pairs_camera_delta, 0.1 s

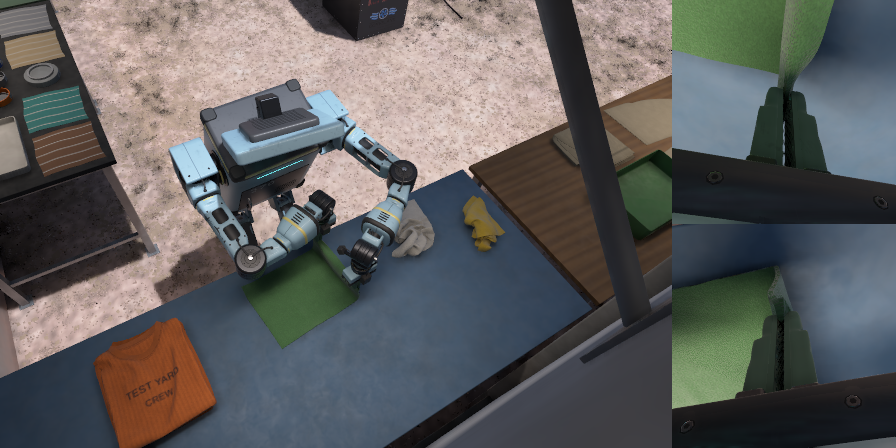R -66 50 1667, -9 58 81, 81 -43 40, 3. L 70 210 1566, -9 58 81, 81 -43 39, 4. Base. Camera 2323, 6 -56 -83

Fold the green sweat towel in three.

R: position x=+2 y=-1 z=+1 rotation rx=+0.1 ry=+0.1 rz=-0.1 grip=-1 | L: position x=+2 y=-1 z=+1 rotation rx=+0.1 ry=-0.1 rz=+0.1 grip=-4 | base forward=+0 left=+0 turn_left=+0.0
